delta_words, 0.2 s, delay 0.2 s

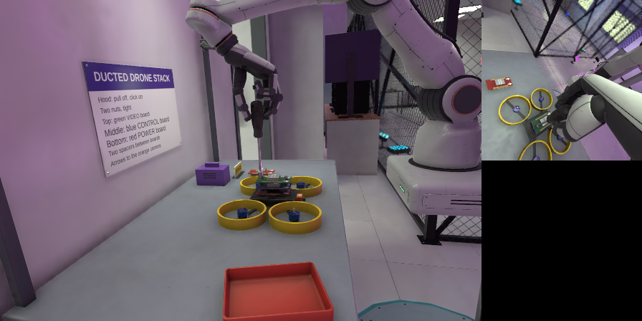R 42 74 837, -1 100 -2, 95 1 30, 31, tips 21 39 176, 34 90 178, 9 93 178, -14 57 94, -30 56 85. Base. Camera 1215, -2 25 97, 100 8 0

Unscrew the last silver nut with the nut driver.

R right 0 tipaway 0 close 3t500500500i500493500m500500500r500500500l500500500 B500500500
